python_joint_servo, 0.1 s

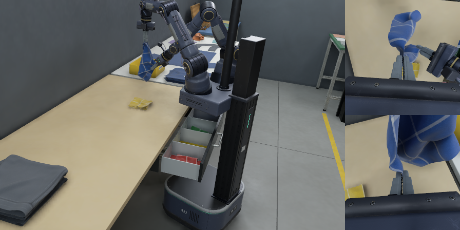R joints -74 60 -44 114 29 -6 8, 482 57 977, 68 12 -73, 17 -99 0, 2. L joints -24 45 0 57 -18 87 -44, 560 60 1146, 0 0 -100, -94 -35 1, 3. Torso joints 579. Base. Camera -880 1709 1633, 52 -74 -42, -79 -61 8
right.servo_j([-1.290, 1.040, -0.762, 1.986, 0.508, -0.103, 0.134])
right.gripper.move(0.002)
left.servo_j([-0.413, 0.779, -0.008, 0.996, -0.311, 1.514, -0.768])
left.gripper.move(0.003)
torso.move(0.579)
base.move(0.000, 0.000, 0.000)

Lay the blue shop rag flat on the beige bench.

right.servo_j([-1.258, 0.945, -0.775, 2.008, 0.451, 0.005, 0.084])
right.gripper.move(0.000)
left.servo_j([-0.426, 0.818, -0.006, 0.951, -0.310, 1.523, -0.756])
left.gripper.move(0.005)
